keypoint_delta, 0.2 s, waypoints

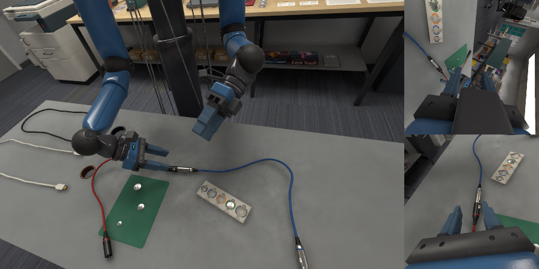R -196 511 353, 75 66 10, 13 0 -99, 47. L -49 370 331, -61 46 -65, -24 -88 -40, 47. Base. Camera 566, -10 75 66, 99 14 0

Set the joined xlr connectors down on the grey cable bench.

R483472498499500500500500500 L500500500 B500500500
